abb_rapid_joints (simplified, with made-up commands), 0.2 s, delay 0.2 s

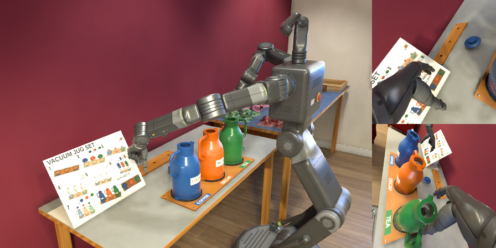R joints 107 27 -112 131 57 -50 66, 323 17 286, 0 -2 -100, 61 79 -1, 92, tips 15 -7 124, 24 101 125, 6 100 125, -10 40 66, -21 39 59. L joints 81 68 -110 51 145 -48 -72, 485 571 165, 0 0 -100, -86 51 0, 92, tips 15 6 125, 23 -101 125, 6 -100 125, -10 -41 66, -21 -39 59. Torso joints 363. Base. Camera -452 1506 811, 56 -76 -33, -81 -58 -2
T_ROB_R: MoveAbsJ [107.4,27.3,-111.7,130.8,57.4,-49.7,66.0], v10, fine, tool0;
T_ROB_R: g_MoveTo 92.2;
T_ROB_R: Set_thumb [15.2,-6.7,124.1];
T_ROB_R: Set_index [23.7,100.5,125.3];
T_ROB_R: Set_middle [6.3,100.4,125.4];
T_ROB_R: Set_ring [-9.9,40.0,66.0];
T_ROB_R: Set_little [-21.1,39.4,59.0];
T_ROB_L: MoveAbsJ [81.3,68.4,-109.5,50.8,144.6,-48.3,-72.4], v10, fine, tool0;
T_ROB_L: g_MoveTo 91.9;
T_ROB_L: Set_thumb [15.2,6.5,124.5];
T_ROB_L: Set_index [23.3,-100.6,125.3];
T_ROB_L: Set_middle [5.9,-100.3,125.5];
T_ROB_L: Set_ring [-9.6,-40.6,65.6];
T_ROB_L: Set_little [-21.3,-39.3,59.3];
Set_torso [363.1];
Set_base [0.0,0.0,0.0];

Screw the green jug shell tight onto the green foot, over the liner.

T_ROB_R: MoveAbsJ [111.8,28.3,-118.2,122.3,89.6,-29.2,12.4], v200, fine, tool0;
T_ROB_R: Set_thumb [15.0,-6.8,123.9];
T_ROB_R: Set_middle [5.8,100.9,124.7];
T_ROB_R: Set_ring [-9.9,40.1,65.5];
T_ROB_R: Set_little [-20.7,39.5,59.2];
T_ROB_L: MoveAbsJ [81.2,68.4,-109.5,50.7,144.7,-48.2,-72.5], v10, fine, tool0;
T_ROB_L: g_MoveTo 92.0;
T_ROB_L: Set_thumb [15.1,6.6,124.5];
T_ROB_L: Set_index [23.4,-99.8,125.9];
T_ROB_L: Set_middle [5.9,-100.7,125.4];
T_ROB_L: Set_ring [-9.6,-40.6,64.9];
T_ROB_L: Set_little [-21.3,-39.6,59.4];
Set_base [0.2,-0.1,0.0];
